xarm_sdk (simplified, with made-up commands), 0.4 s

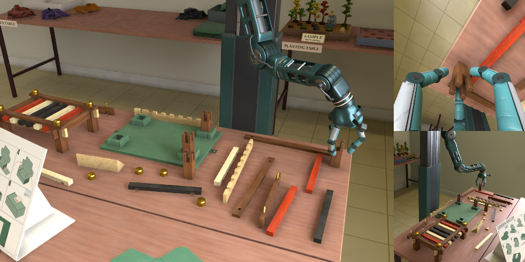R 287 414 814, 0 -1 -100, 6 -100 1, 49, tips 0 -33 152, 28 16 153, -28 16 152. Base. Camera 1479 405 1466, -82 -33 -47, -38 93 0
arm.set_servo_cartesian([286.9, 413.9, 813.8, 179.7, 0.1, 3.5])
arm.set_gripper_position(282)
arm.move_thumb(0.0, -33.2, 152.3)
arm.move_index(28.4, 16.4, 152.7)
arm.move_middle(-28.0, 16.2, 152.0)
base.move(0.0, 0.0, 0.0)

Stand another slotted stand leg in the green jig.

arm.set_servo_cartesian([287.0, 414.4, 794.2, 179.9, -0.1, 3.5])
arm.set_gripper_position(281)
arm.move_thumb(0.0, -33.3, 152.3)
arm.move_index(27.7, 15.8, 152.7)
arm.move_middle(-28.2, 16.1, 152.0)
base.move(-0.1, 0.0, 0.0)
